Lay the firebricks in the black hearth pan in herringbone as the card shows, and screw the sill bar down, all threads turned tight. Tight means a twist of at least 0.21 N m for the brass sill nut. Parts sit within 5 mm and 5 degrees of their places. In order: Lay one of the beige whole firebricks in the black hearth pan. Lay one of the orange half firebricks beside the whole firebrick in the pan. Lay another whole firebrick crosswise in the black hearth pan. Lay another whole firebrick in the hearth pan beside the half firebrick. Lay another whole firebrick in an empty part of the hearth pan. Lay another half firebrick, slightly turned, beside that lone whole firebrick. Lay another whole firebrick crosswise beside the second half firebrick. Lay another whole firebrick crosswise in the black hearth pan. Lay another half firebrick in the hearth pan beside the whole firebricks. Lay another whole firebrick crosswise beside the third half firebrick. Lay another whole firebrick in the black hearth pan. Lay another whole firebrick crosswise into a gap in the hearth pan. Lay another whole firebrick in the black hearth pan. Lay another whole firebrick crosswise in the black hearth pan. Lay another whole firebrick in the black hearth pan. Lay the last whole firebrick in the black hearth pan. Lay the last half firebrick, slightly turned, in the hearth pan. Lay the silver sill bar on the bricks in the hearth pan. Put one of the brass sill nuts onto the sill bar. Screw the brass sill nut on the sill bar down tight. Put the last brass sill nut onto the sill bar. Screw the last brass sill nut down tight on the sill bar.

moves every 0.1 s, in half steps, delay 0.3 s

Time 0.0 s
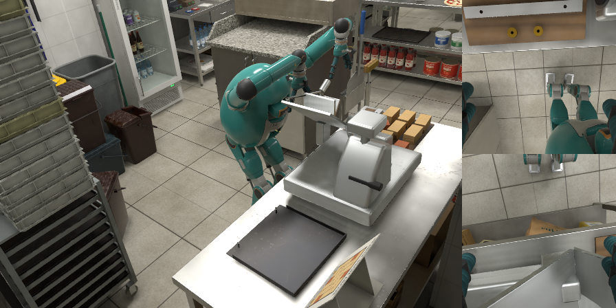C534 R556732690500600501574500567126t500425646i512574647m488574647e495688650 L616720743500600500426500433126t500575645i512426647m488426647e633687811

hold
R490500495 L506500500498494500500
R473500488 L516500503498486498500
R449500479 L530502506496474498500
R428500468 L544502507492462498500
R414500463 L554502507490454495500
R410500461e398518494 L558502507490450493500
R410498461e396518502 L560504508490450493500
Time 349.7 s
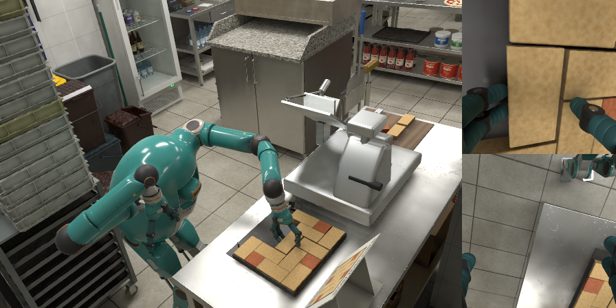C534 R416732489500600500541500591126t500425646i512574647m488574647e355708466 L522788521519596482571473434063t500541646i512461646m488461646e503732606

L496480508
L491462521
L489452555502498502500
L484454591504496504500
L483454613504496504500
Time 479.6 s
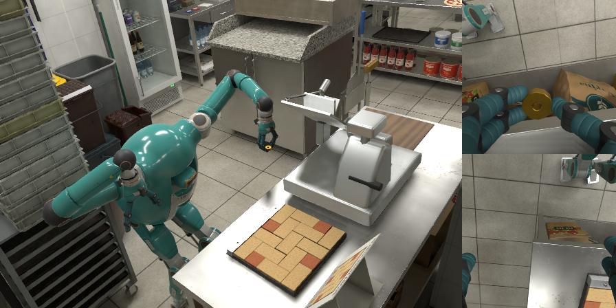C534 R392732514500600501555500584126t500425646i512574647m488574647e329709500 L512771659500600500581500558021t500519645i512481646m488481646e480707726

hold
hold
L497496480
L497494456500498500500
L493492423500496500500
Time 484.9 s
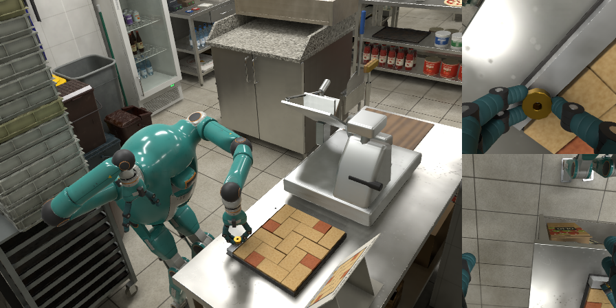C534 R393732514500600501555500584126t500425646i512574647m488574647e329709500 L473785525500600499596500472021t500519645i512481646m488482646e484730600

L500502500500610502500
L502502500500610500500
L502502500500612500500
L502502500500612500500
L502502500500610500500
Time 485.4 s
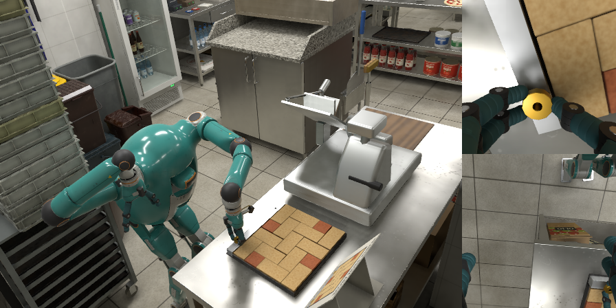C534 R393732514500600500555500584126t500425646i512574647m488574647e329709500 L473785525500600500523500403021t500519645i512481646m488482646e483730599

L502500498500610500500
L500500498500610500500
L500500500500610500500
L500500502498612500500
L502500502498612500500
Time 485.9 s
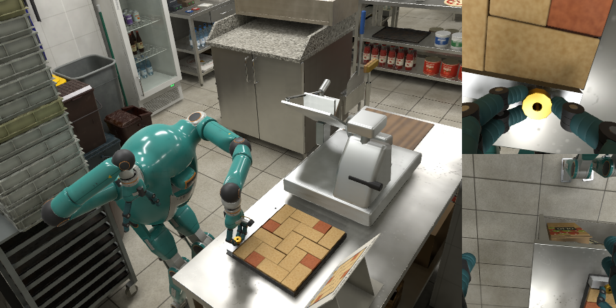C534 R393732514500600500555500584126t500425646i512574647m488574647e329709500 L472785525500600500427500432021t500519645i512481646m488482646e482729599

L502500500500610500500
L502500500500610500500
L502500500500610500500t500491497i500505499m500506498
L502500500500612500500
L502500500500610500500
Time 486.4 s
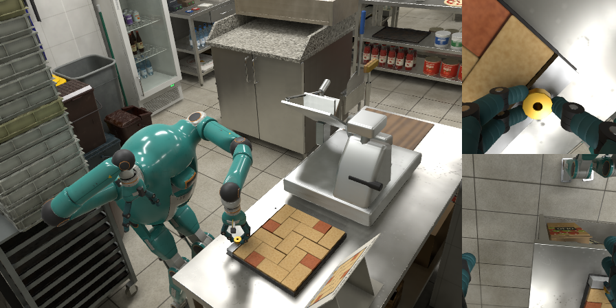C534 R393732514500600500555500584126t500425646i512574647m488574647e329709500 L472785526500600500405500530021t500520646i512481646m488482646e483729600

L502500500500610500500
L502500500500604500500
L502496500500564500500
L500494500500522500500
L500494500
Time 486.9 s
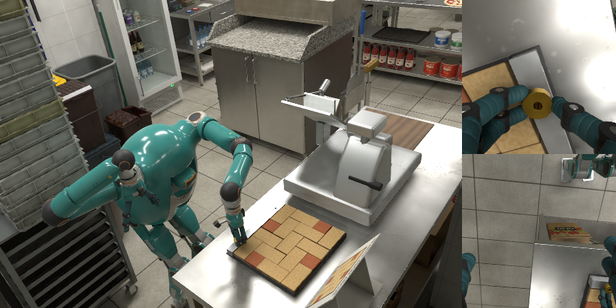C534 R393732514500600500555500584126t500425646i512574647m488574647e329709500 L472785526500600500477500597021t500520645i512481647m488482646e484729600

hold
L500494500
hold
L500496500t500493497i500505498m500505498
L500498500500496500500t500498499i500502499m500502499
L500502500500484500500t500501500i500499500m500499500
L500502500500448500500t500502500i500498500m500498500
